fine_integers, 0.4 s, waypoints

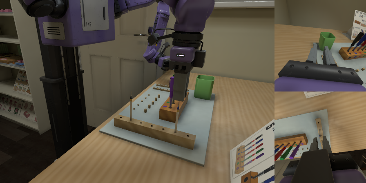R 571 -272 160, 0 0 -100, -4 -100 0, 19. L 498 208 109, 93 -31 -20, -32 -95 0, 24. Base. Camera 630 -701 333, -36 86 -37, 92 39 2
57056,-27157,16040,-31375,636,-22,1900,49804,20752,10908,22631,-3716,18401,2370,0,0,0

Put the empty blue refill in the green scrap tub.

56917,-27022,12030,-31375,636,-26,1900,49787,20767,10913,22629,-3716,18404,2370,1,3,1
